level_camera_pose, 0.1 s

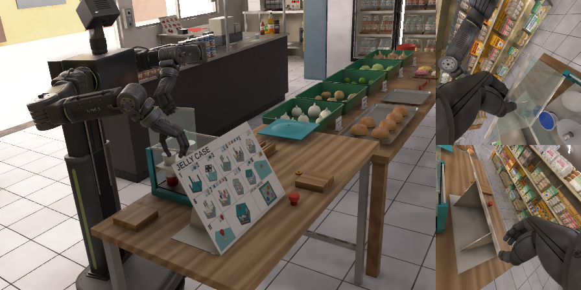R -162 469 1137, 0 100 0, 100 0 7, 20, tips 12 23 104, 18 56 105, 4 56 106, -10 56 102, -24 57 92. L -203 424 1401, 27 95 -16, 56 -2 83, 0, tips 12 -30 104, 18 -43 106, 3 -41 104, -10 -39 102, -23 -39 92. Base. Camera 763, -3 37 93, 100 8 0
R460617534500600500600500507020t500500500i500500500m500500500r500500500l500500500 L449606600527595484556498583000t500500500i500500500m500500500r500500500l500500500 B500500500

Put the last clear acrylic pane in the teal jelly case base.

L448607599527595484557498582000t501489496i499509497m501502499r500501499
